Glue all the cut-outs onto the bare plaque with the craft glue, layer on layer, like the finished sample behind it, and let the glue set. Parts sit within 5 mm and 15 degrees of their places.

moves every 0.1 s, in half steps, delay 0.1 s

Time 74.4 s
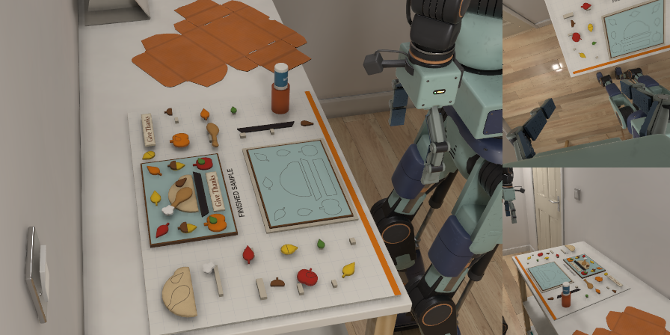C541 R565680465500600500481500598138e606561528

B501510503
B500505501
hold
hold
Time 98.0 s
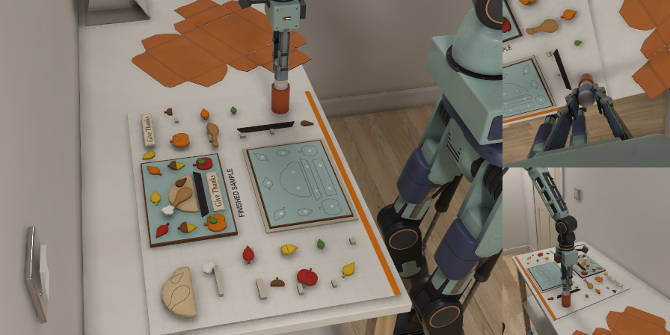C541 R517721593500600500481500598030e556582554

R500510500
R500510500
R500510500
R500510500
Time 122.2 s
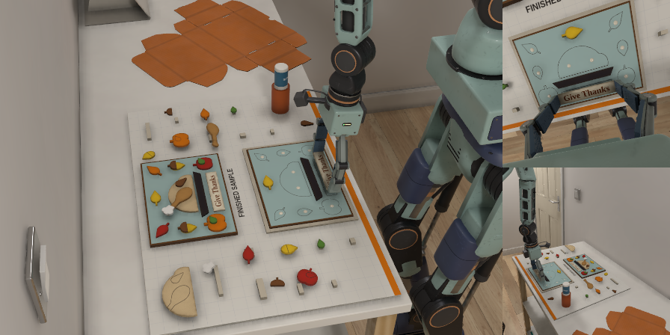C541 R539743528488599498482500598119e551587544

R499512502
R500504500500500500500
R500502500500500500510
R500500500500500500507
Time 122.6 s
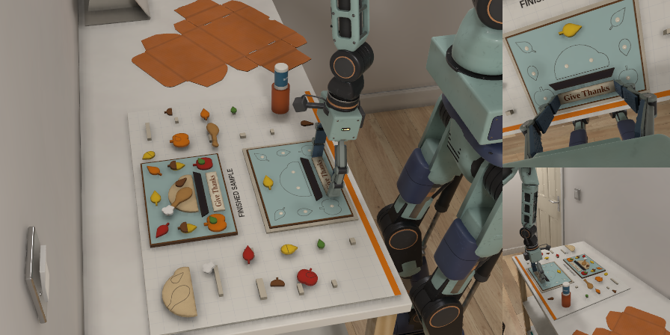C541 R539746529488599498481500598119e548590546

R500500500
hold
hold
hold
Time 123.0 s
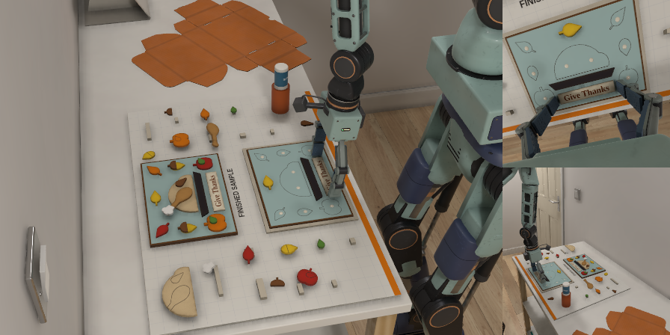C541 R539746528488599498481500598126e548590546

R500492500
R500482500
R500466500
R499452496500498500500
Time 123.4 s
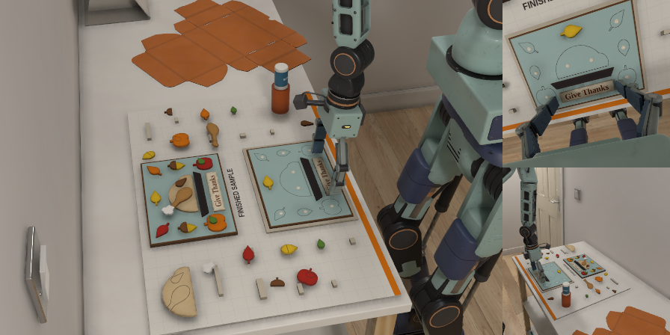C541 R539744528488599498481500598126e549588545

R497456480501488498500
R492472461501474498460
R484486430501456498460
R479494406503438495460
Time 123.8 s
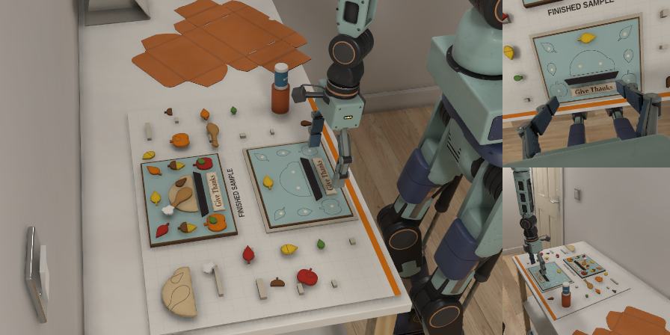C541 R538736522489599496467500595121e559579534

R477498388503428495460
R475498382503424495460
R473498383505424497467e529524406
R475498380505424497500e526528417
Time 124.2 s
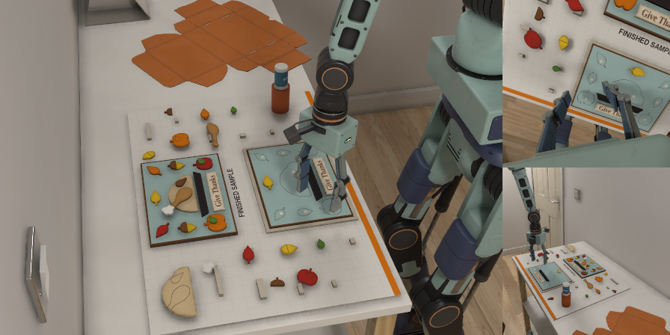C541 R532735498496600495423500563067e565582512

R475498380504424499500e518532433
R473498383504422499500
R476500393504428499500
R479502404504438501500
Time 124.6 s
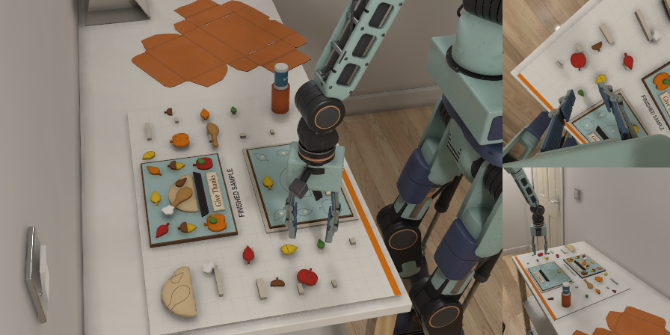C541 R527734473500600498401500510055e569589496

R484506432502456501500
R492512461501476502500
R496514485498490501500
R499514496
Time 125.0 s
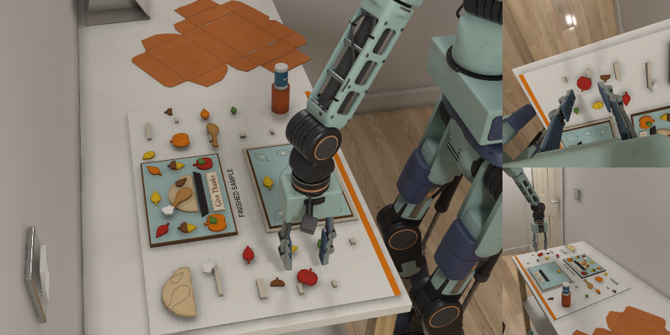C541 R524736460500600501402500482055e569595489

R500510500
R501506502
hold
hold
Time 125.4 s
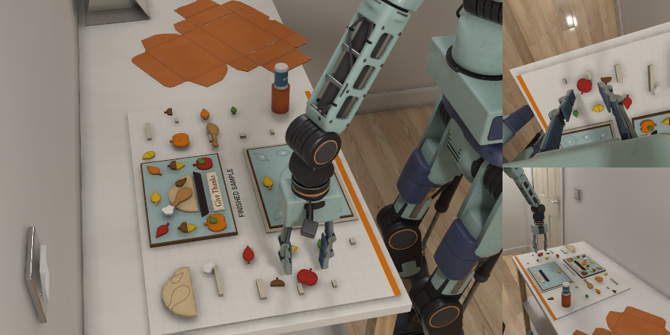C541 R524738460500600500402500481056e567597489

hold
R500498500
R500496500
R500490500500496500500
R500488500500488500500
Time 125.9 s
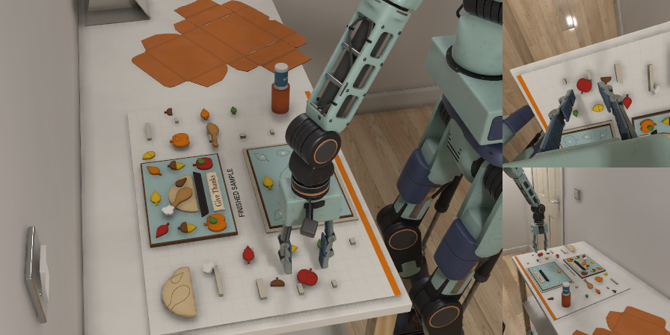C541 R524738460500600500402500481056e567597489

R502490499500466500500
R506496498500444500495
R508498498500422500500
R508500500500408500500e483496521
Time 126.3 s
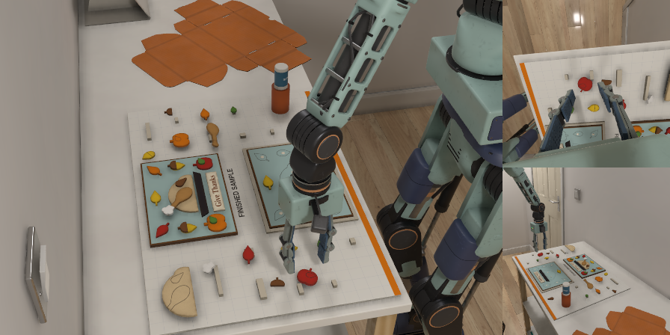C541 R524736459500600500409500458054e567595491

R506500498498402501500e481496524
R508500498498402501500
R506500500500410500500
R506502500500424500500
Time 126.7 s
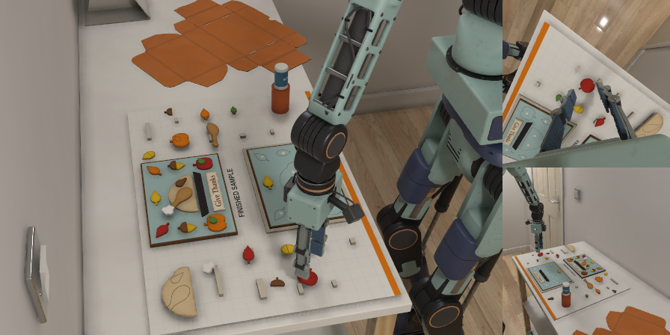C541 R526736459500600499459499409050e562594496

R504508499500448500500
R502512499500470500500
R502516499
R500514500
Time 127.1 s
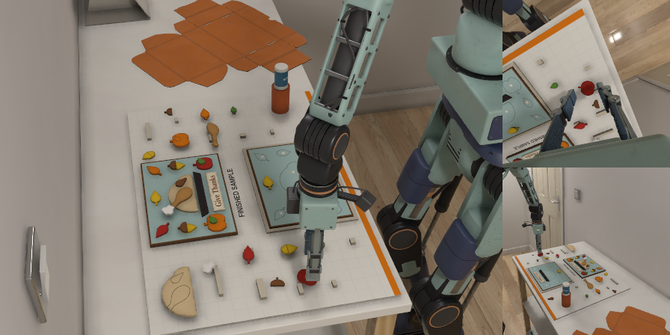C541 R527737459500600500500500400050e559595499

R500510500500500500500
hold
R500502500
hold
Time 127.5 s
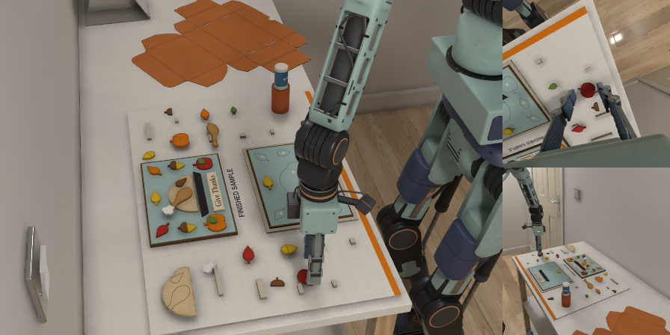C541 R527740459500600500502500400051e558597499

hold
R502500501500500500506
R504502501500498500500
R506506500
R506512500500496500500
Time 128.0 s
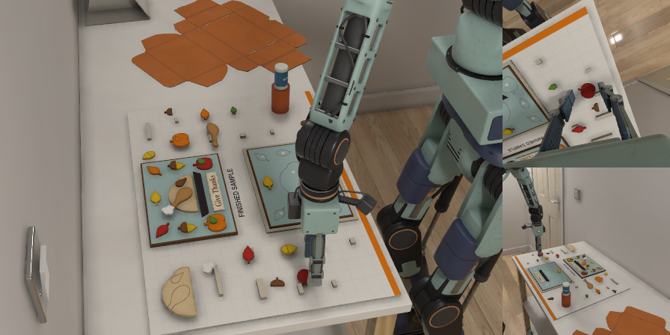C541 R528740459500600500502500400056e558596499

R504522499
R502530499
R500524500
R500514500
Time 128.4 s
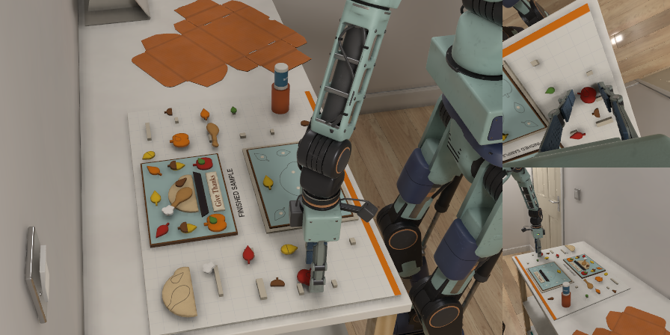C541 R528745459500600500504500400056e557599497

R500506500
hold
hold
R500502500500500500480
hold
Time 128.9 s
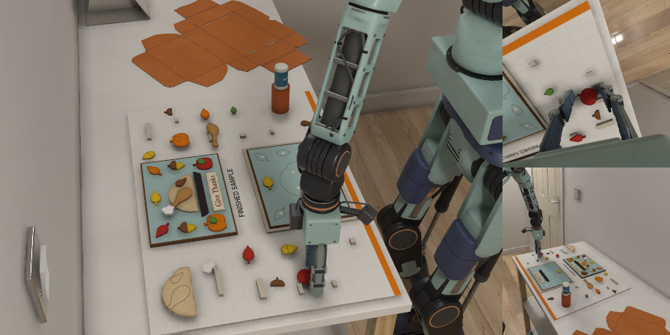C541 R528746459500600500504500400056e557601496

hold
R499502498
hold
hold
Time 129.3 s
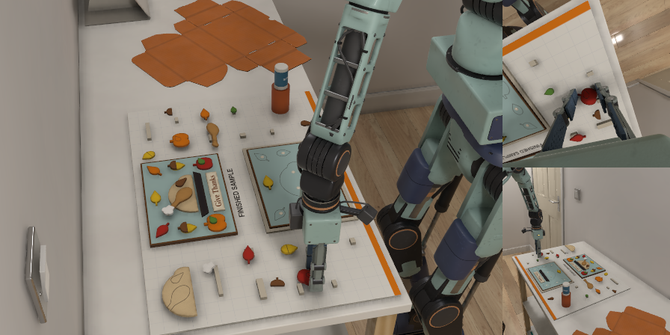C541 R528746459500600500504500400043e557601496

R499498498500500500493
R499490498500500500504
R500474500
R501456502499502498500e516470512
R501454510501514498500e518466514
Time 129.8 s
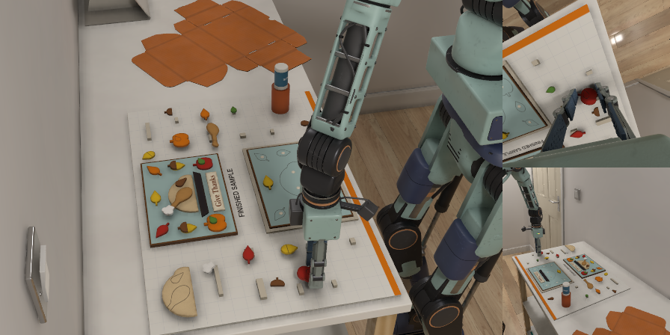C541 R528742459500600500504500400043e557599497

R500468523502532499500
R501484543500554500500
R502494562500580500500
R503498574500596500500
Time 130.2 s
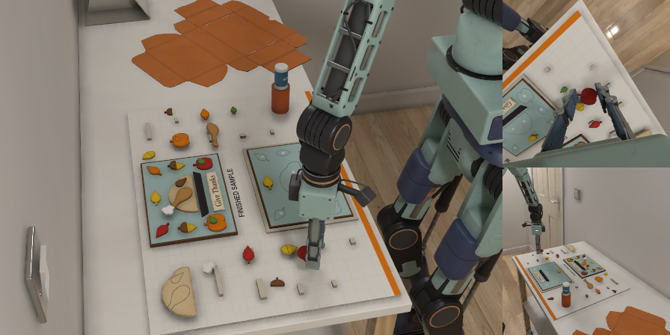C541 R529736466500600500472500404043e561592500

R502500578502602499500
R502500580502604499500e515482509
R502498578502604499500e513484509
R502498580502604499500e507486513
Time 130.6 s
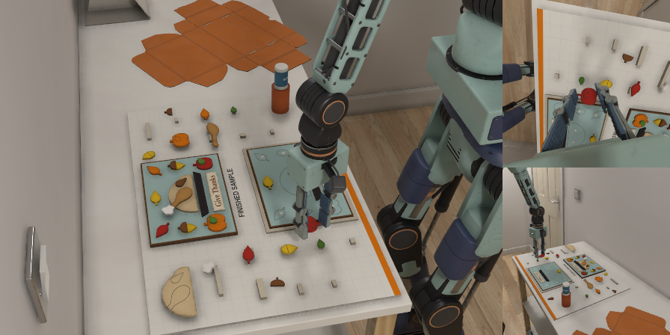C541 R529736483500600500413500452043e564587503

R502500580502604499500e504488514
R502500580502604499500e500490515
R502500580502604499500e498492517
R501498581500604500500e496494518
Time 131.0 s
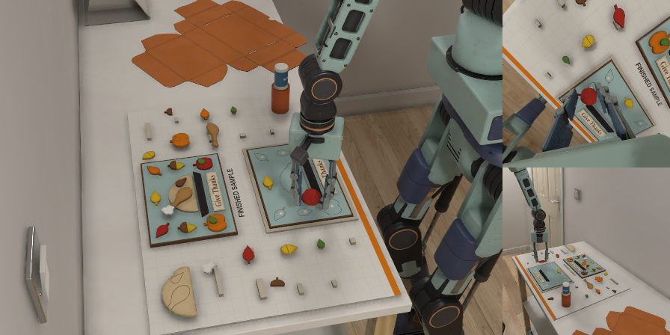C541 R529735501500600500404500528043e565585507

R502500580500604500500
R502500580502604499500
R502500578502604499500
R502498578500604500500
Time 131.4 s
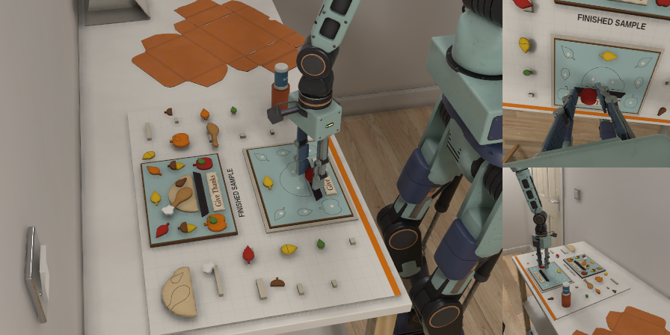C541 R530735519500600500454500589043e563583511

R502498580500604500500
R502500580502604499500e487506512
R502500580502604499500e485510506
R501500576502602499500e482512509
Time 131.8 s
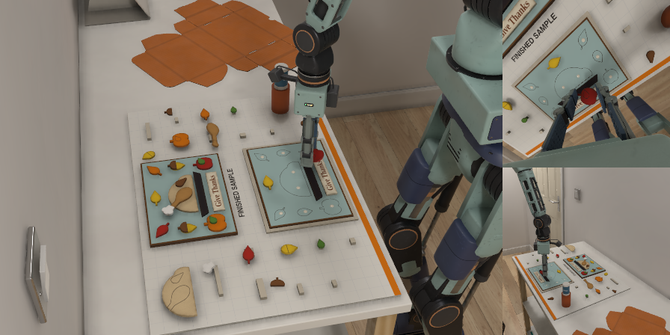C541 R530735536500600500531500595043e560583517

R500500572500596500500e482514509
R499504558500576500500
R500510537502548499500
R499514519502526499500
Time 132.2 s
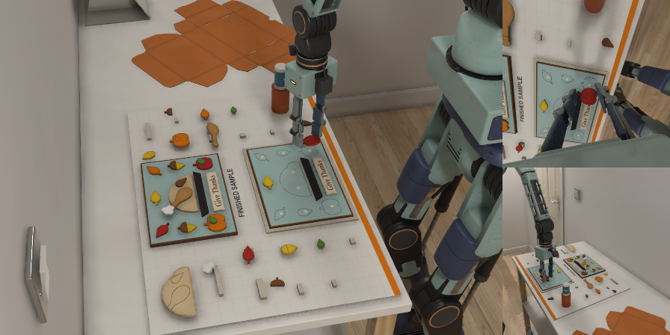C541 R531735551500600500582500557043e556586519

R502516508
R501514502
R500508500500500500500
hold
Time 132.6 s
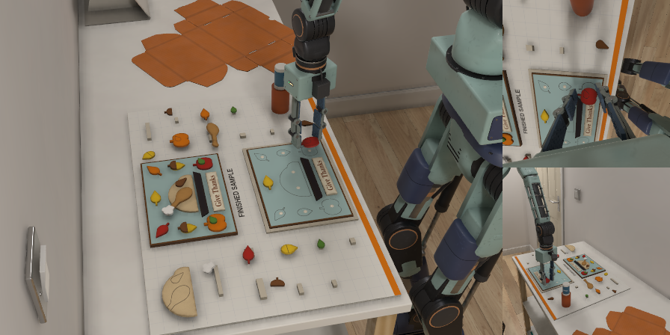C541 R531738552500600501586499551043e553589520

hold
R501504502
R501510502
R501518504498500501500
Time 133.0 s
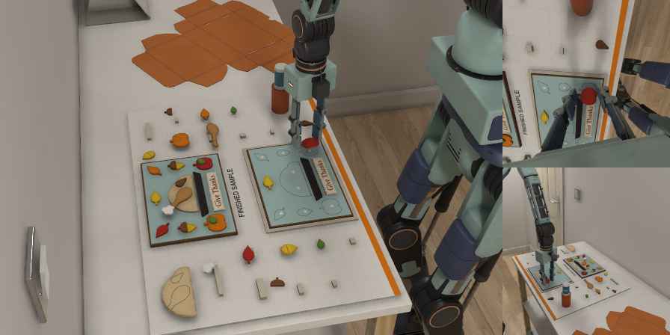C541 R531739552500600501586499551043e553589520

R501522504
R499520502
R498512501
R500506500
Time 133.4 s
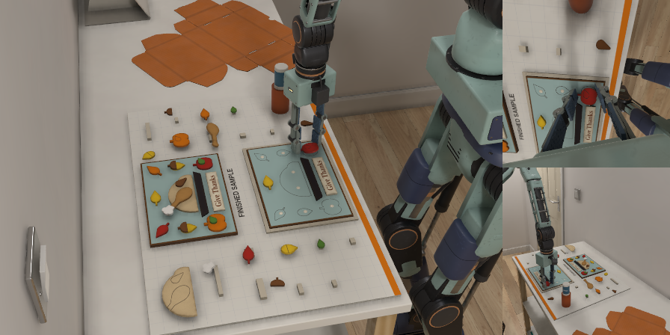C541 R531743553500600500586500551043e549592523

R500502500501500502510
R499500498500500500507
hold
R500500500
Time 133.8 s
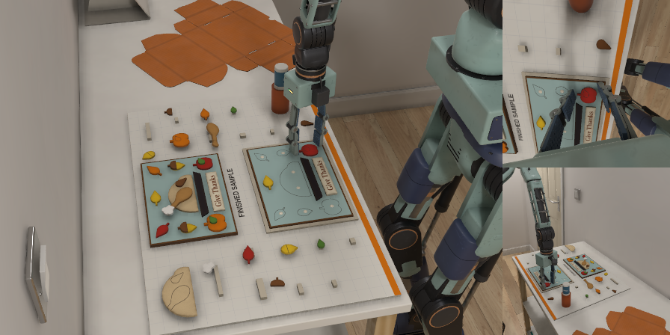C541 R531744553500600500586500551050e549592524

hold
hold
R500492500
R500482500
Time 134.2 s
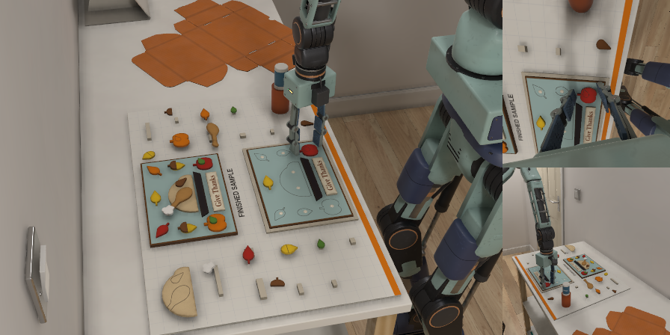C541 R531744553500600500586500551050e549592524

R496468501
R489460507500502500500
R466470519500506500500
R440486532500510500484
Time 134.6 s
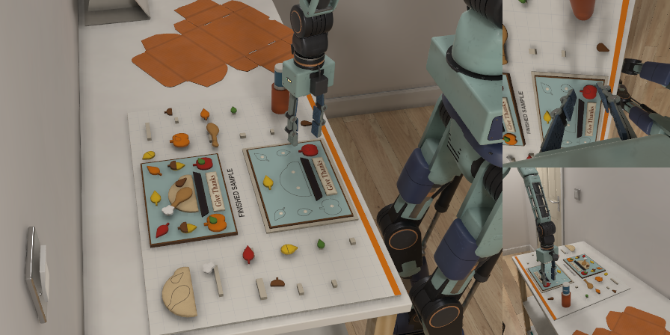C541 R529736554500600500587500550050e553588521

R413496548500514500500e467542492
R397498556500518500500e456556497
R392498560500518500500
R388498563501518502500
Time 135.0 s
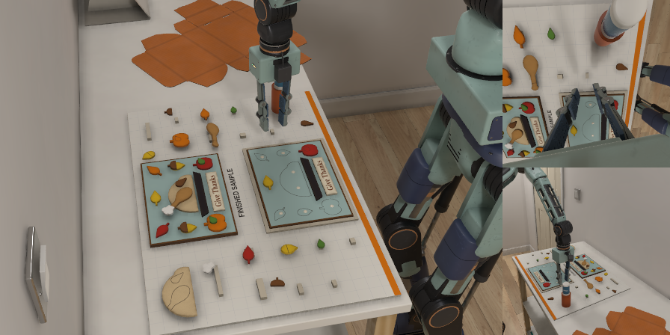C541 R509735565500600500592500540034e547596520

R386498563501520502500
R388498561501520502500
R393500557501518502500
R406502552501516502500
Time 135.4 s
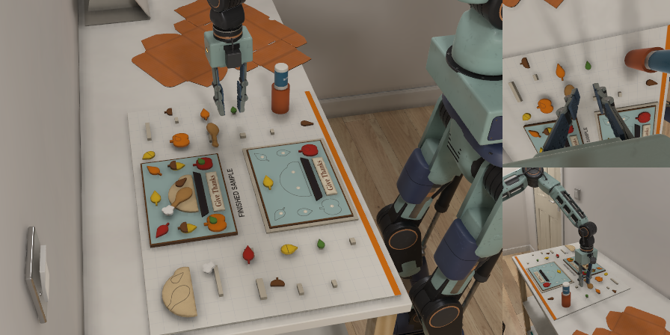C541 R485735578501600500597499526034e536611527

R431506537501512504500
R457510524501506504500e485536521
R480514509
R492516502
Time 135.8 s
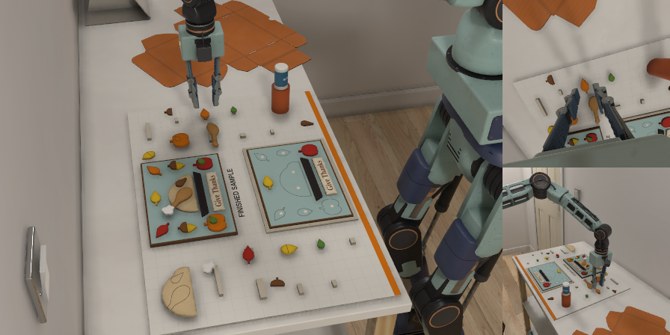C541 R472736585501600500598499519034e530623535

R498512501
hold
R500502500
hold
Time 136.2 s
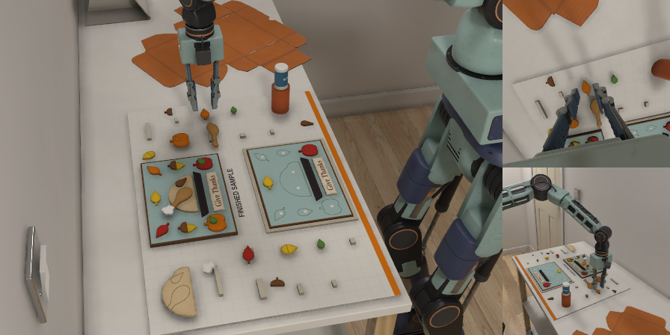C541 R472739585500600500598500519034e530624535

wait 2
R500504500
R502510499
R502520499
R502526499
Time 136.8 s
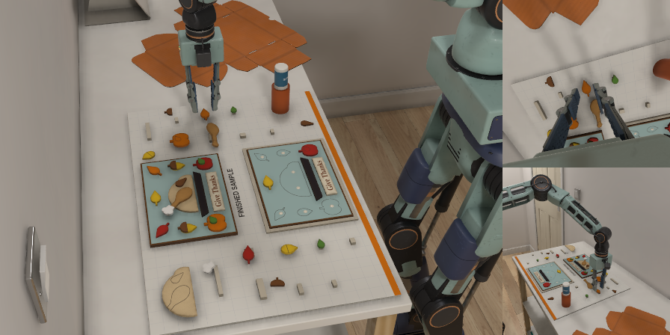C541 R472740585500600500598500519034e530625535

R499522498
R499514498
hold
hold
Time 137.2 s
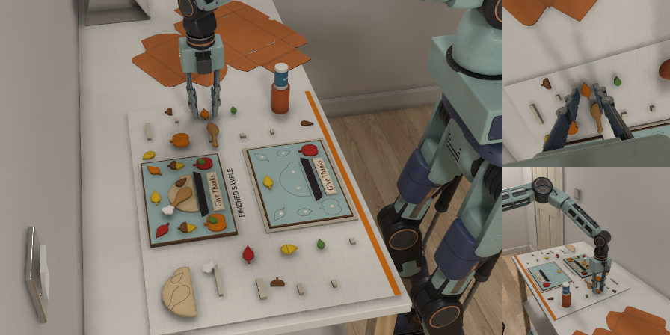C541 R472744585500600500598500519034e529627536

hold
R500500500500502500480
hold
R500500500500500500500
hold
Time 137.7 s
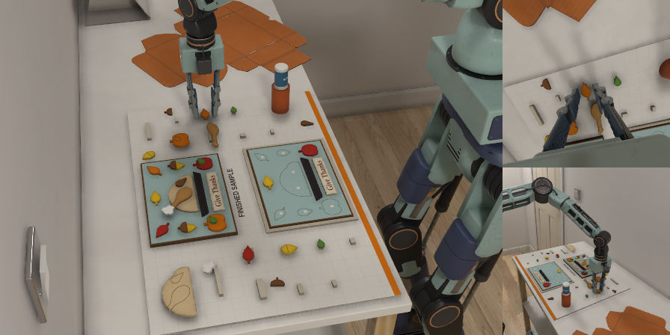C541 R472744585500600500598500518028e529628536

hold
hold
R500496500
R500488500
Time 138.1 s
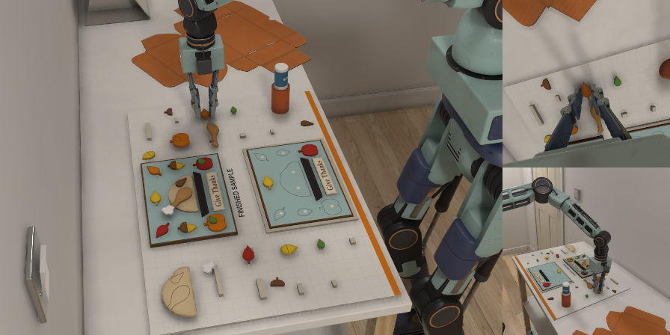C541 R472744585500600500598500518021e529627536

R501476498
R503460495500498500500
R514460484500490500500
R533476462499480498500
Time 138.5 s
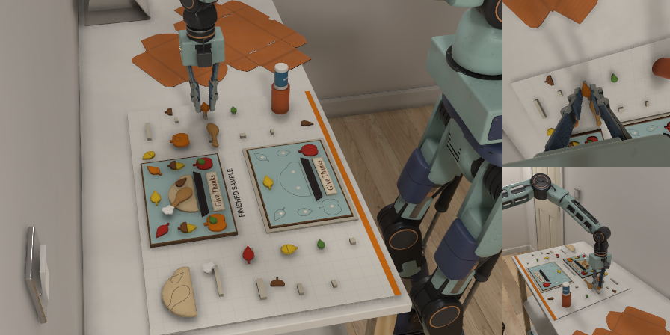C541 R473738584499600500598501520021e530624535

R552490439499470498500e526454450
R567496418500460500500e536444439
R579496407500454500500
R582496404499452498500
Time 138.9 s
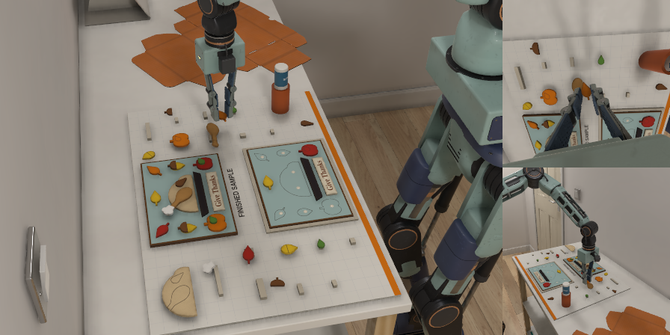C541 R485736569499600500590501544021e536612525

R579500407499454498500
R572500413499456498500
R560502428499464498500
R540508454499476498500
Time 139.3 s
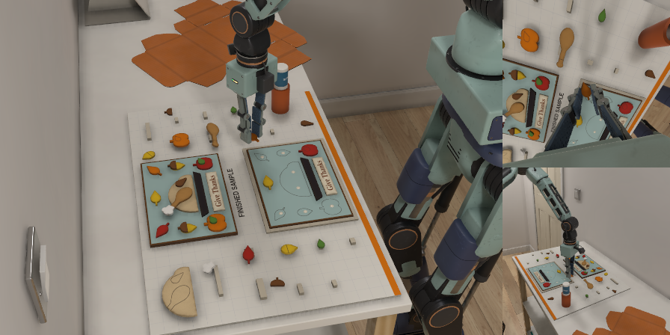C541 R502735550499600500570501572021e547599516

R521514476499488498500e505502486
R506516492499496498500
R501514498
R500510500
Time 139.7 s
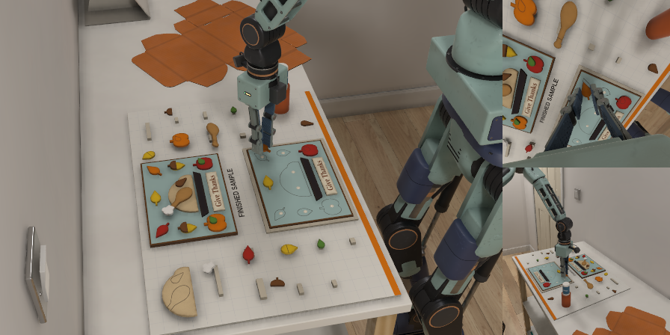C541 R506738545500600500564500577021e549598513

hold
hold
hold
R500504500
R498510501
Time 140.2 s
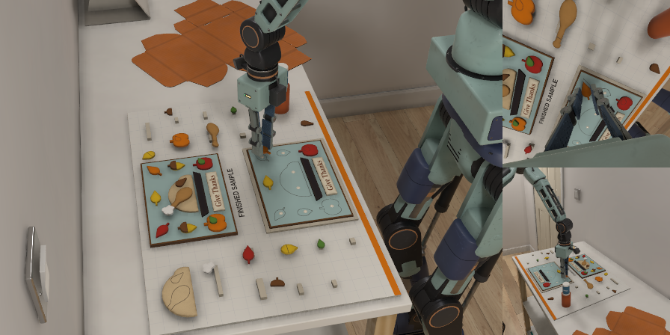C541 R506739545500600500564500577021e548598513

R499518502
R501522502500498500500
R500520500
R500512500
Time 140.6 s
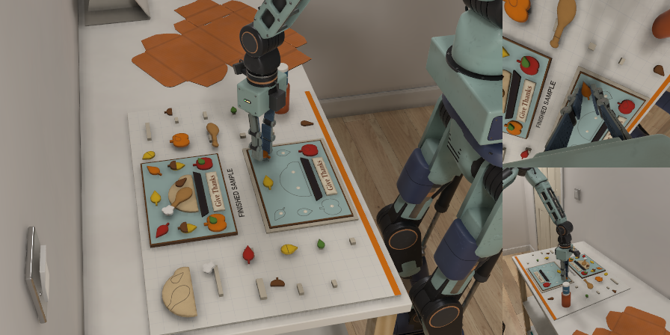C541 R506743545500600500563500577021e546601514

R500504500
R500502500500500500510
R500502500500500500507
hold
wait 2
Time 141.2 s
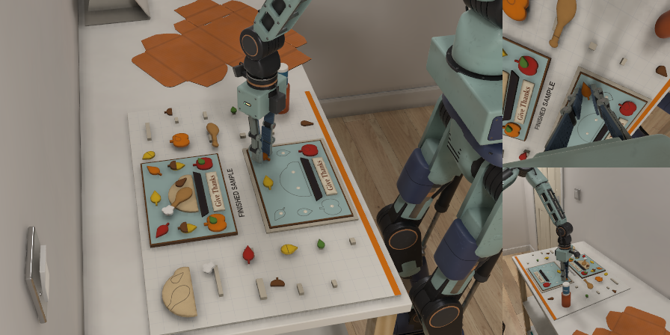C541 R506744545500600500563500577021e545602514

hold
hold
hold
R500494500
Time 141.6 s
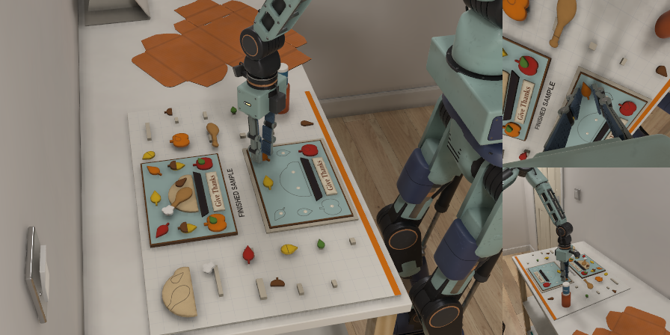C541 R506744545500600500563500577027e545601514

R500484500
R498468501500502500500
R490460503500504500500
R468468511500514500500
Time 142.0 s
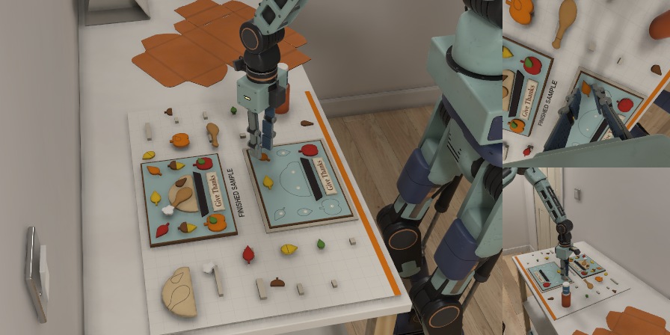C541 R505739546500600500564500577028e547599514

R441482520500526500529
R412494527500536500500
R391496533500544500500
R384498537500548500500e452578513
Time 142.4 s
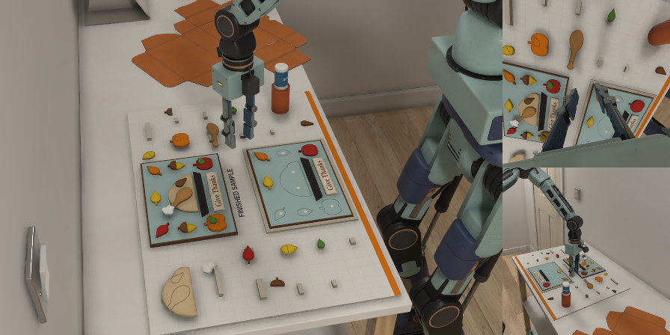C541 R490735550500600500579500561045e545603513

R384498539500550500500e452582523
R389498535501546502500e456578536
R401500532501542502500e462574545
R431506522499530502500
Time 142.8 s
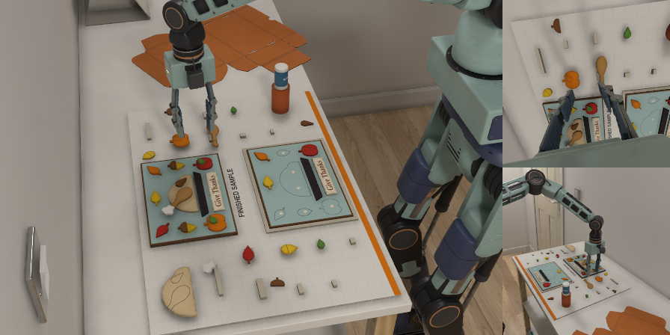C541 R466735558501600500595499530057e534621519

R457512511499518504500
R481514505
R494514502
R500510500
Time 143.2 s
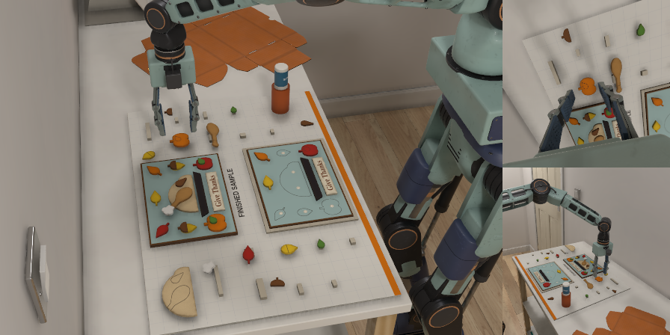C541 R458737560500600500598500518057e530630525

R500506500
R500504500500500500500
hold
R500500500
